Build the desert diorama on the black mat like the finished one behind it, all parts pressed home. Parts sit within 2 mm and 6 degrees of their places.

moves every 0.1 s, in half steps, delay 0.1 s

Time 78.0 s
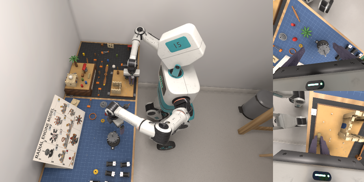C558 R501822469501600500400501505013e516745542 L475788358500600500565500424128e537705318

hold
hold
R500502500498500500511
hold
hold
hold
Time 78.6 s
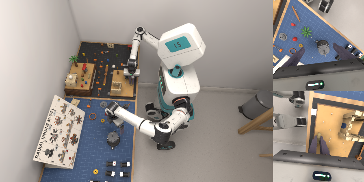C558 R501822469500600500400500505013e516745542 L475787358500600500565500424128e537705318

hold
hold
R500496500
R500472500
R500450502
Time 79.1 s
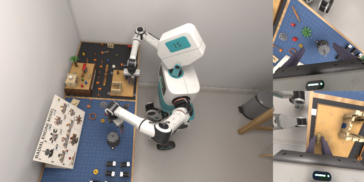C558 R501821469501600499400501505023e517744542 L475787358500600500565500424128e537705318

R495448512e511474509
R488460527502500498510e519476517
R478472551
R471480568500500500500
R462488584
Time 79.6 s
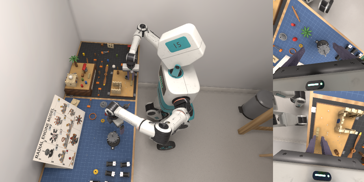C558 R498810475501600500400501505023e521740546 L475788358500600500565500424128e537705318

R457494593
R457500597
R459502597
R459504599
R457508597
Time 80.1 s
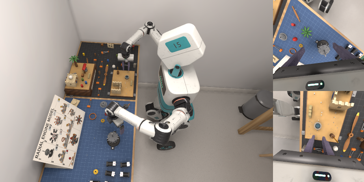C558 R487809500501600499400501505033e537742556 L475787358500600500565500424128e537705318

R457510597502500502500
R457510597
R457510597e510498503
R457510597e502496500
R457510593e496498498
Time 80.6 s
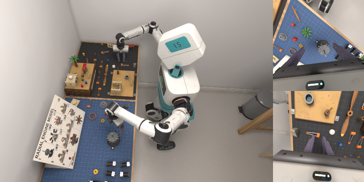C558 R476811526501600499400501505033e543743559 L475787358500600500565500424128e537705318

R460512589
R465510576
R474508558
R481506537
R488504521
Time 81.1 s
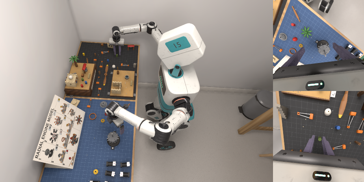C558 R466814549501600499400501505033e540744558 L475787358500600500565500424128e537705318

R495502510
R500500502502500502500
R500500500
hold
R500502500
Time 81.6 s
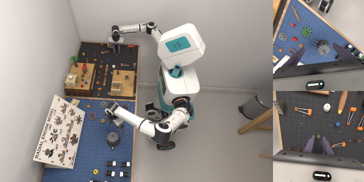C558 R465815551500600500400500505033e540744558 L475787358500600500565500424128e537705318

R500514498
R500528498
R498540500
R498544500
R500532500
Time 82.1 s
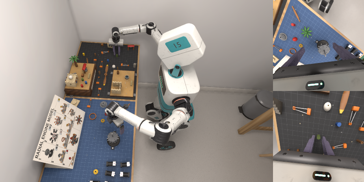C558 R464821551500600500400500505033e539745558 L475787358500600500565500424128e537705318

R500518500500500500476
R500508500
hold
hold
hold
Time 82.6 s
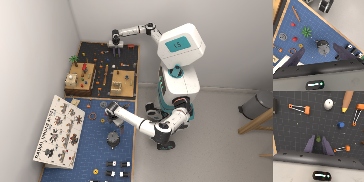C558 R464825551500600500400500505018e539746557 L475787358500600500565500424128e537705318

hold
R500496500
R500478500500500500493
R502458496
R509444487
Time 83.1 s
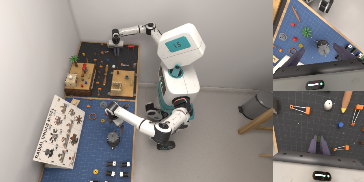C558 R465820551500600500400500505016e539745558 L475787358500600500565500424128e537705318

R520440471
R536450450
R547462431
R552474413
R555482402
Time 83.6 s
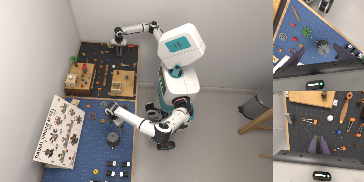C558 R473809538499600501400499505016e545744560 L475787358500600500565500424128e537705318

R551492395e500494498
R546498393e488490495
R540502390
R534506388
R528508388
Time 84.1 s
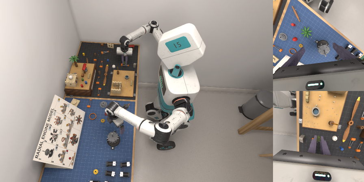C558 R486807507499600501400499505016e541742558 L475787358500600500565500424128e537705318

R522512387
R516514387e425492457
R510516386e418490444
R504516386e415492432
R500518390
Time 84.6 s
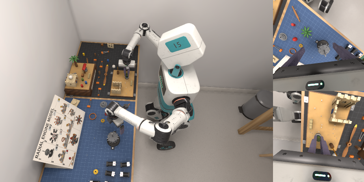C558 R490811479500600501400500505016e524740549 L475787358500600500565500424128e537705318

R496520408
R493520427
R495520452
R496520472
R497516488
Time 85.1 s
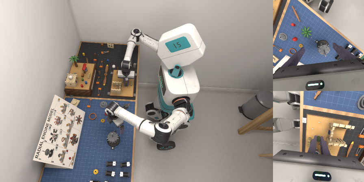C558 R489816459500600500400500505016e508741532 L475787358500600500565500424128e537705318

R498512498
R500506502
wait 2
R500500500
hold
R500504500
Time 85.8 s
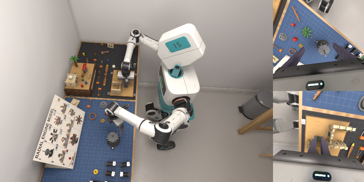C558 R489818458500600500400500505016e507743531 L475787358500600500565500424128e537705318

R500508500
R500512502
R500514500
R500518500
R502524500
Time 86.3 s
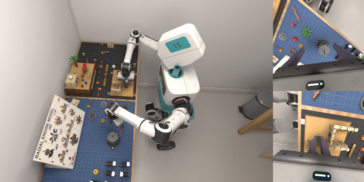C558 R489821458500600500400500505016e507744531 L475787358500600500565500424128e537705318

R500526500
R500534500
hold
R500528502
R500514502
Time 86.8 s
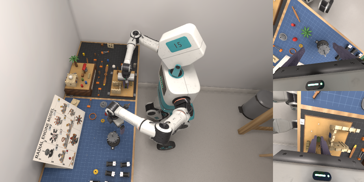C558 R489822458499600500400499505016e507745530 L475787358500600500565500424128e537705318

R500500502
R500498502
hold
hold
hold
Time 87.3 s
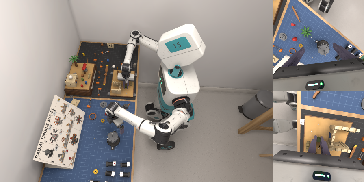C558 R489822458500600500400500505016e507745531 L475787358500600500565500424128e537705318

R500498502500500500511
hold
hold
hold
R500498500
hold
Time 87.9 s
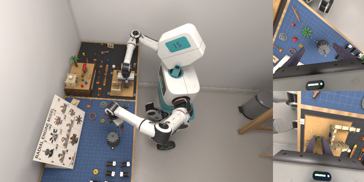C558 R489822458500600500400500505027e507745531 L475787358500600500565500424128e537705318

R500496498
R500482500e498484498 Le500498500
R500466500
R502450500
R500442502
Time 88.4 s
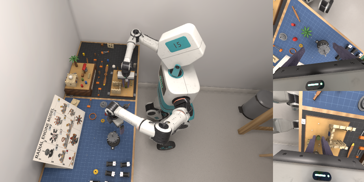C558 R489815458500600500400500505027e508741531 L475787358500600500565500424128e537705318

R493438512
R484436525502500498506
R473440546
R463448564500500500500
R455458577
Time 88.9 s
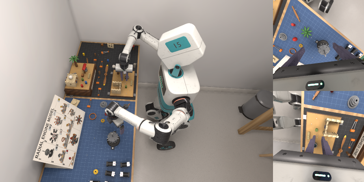C558 R485800466500600500400500505033e511736535 L475787358500600500565500424128e537705318

R450464587
R448470589
R446476590e526496524
R446486590e523496520
R448494591e521500517
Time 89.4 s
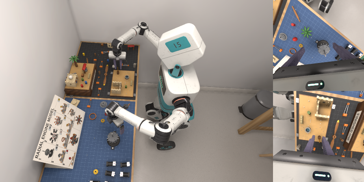C558 R469791492500600499400500505033e521735545 L475787358500600500565500424128e537705318

R448506589
R446518588
R446536590
R446550588
R448560587
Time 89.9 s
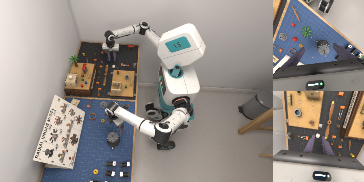C558 R456796514501600499400501505033e523737547 L475787358500600500565500424128e537705318

R450564583
R457564569
R466556554
R478542535
R487526519
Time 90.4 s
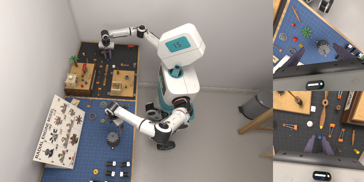C558 R445812532501600499400501505033e519743545 L475787358500600500565500424128e537705318

R493512508
R498504502
hold
hold
R500514498
R498530498
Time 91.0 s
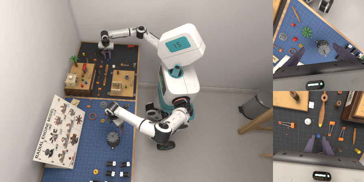C558 R444815534500600500400500505033e519744544 L475787358500600500565500424128e537705318

R498540498
R500542498
R500532500
R500520500500500500477
hold
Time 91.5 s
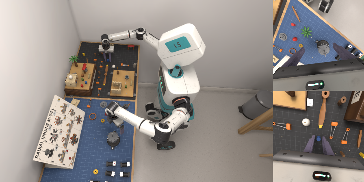C558 R444824534500600500400500505033e518748543 L475787358500600500565500424128e537705318

hold
hold
hold
R500500500
R500496500
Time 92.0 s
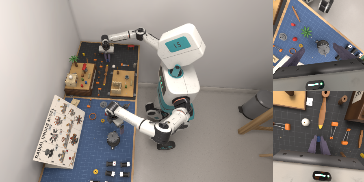C558 R444825534500600500400500505016e518748543 L475787358500600500565500424128e537705318

R500480500500500500493
R502462498
R507446488e508472507 Le500500500
R516436475
R529430456
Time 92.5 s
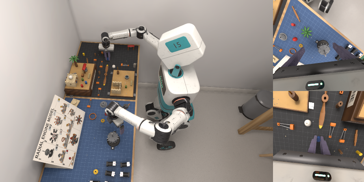C558 R445816532500600500400500505016e519745544 L475787358500600500565500424128e537705318

R540428439
R547430425
R554434416
R556440412
R556450412
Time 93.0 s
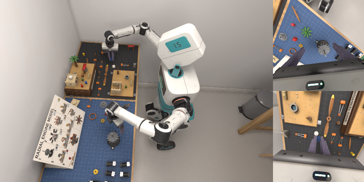C558 R459795511499600501400499505016e524737548 L475787358500600500565500424128e537705318

R556468412
R556484412e493484491
R556498412
R556510410
R556524410
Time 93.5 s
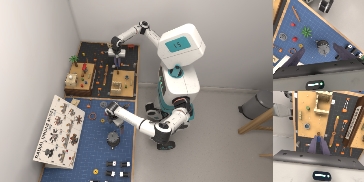C558 R474792487499600501400499505016e521734545 L475787358500600500565500424128e537705318

R554532414
R554538414
R556542414
R554546414
R552548419e459504449
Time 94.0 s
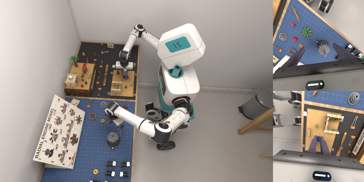C558 R488801466500600501400500505016e513735538 L475787358500600500565500424128e537705318

R543548433
R534546448
R522544465
R512540479
R505534490
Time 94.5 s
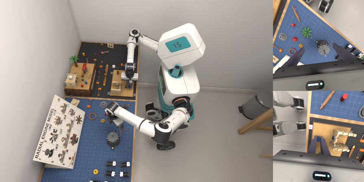C558 R497813451500600501400500505016e504739526 L475787358500600500565500424128e537705318

R502528498
hold
R500504500
hold
hold
R498504500
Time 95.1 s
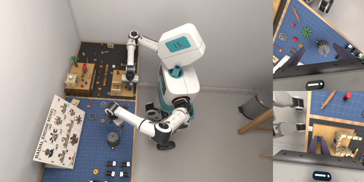C558 R497818451500600500400500505016e504742525 L475787358500600500565500424128e537705318

R498508500
R500512500
R500514500
R500518500
R500522500
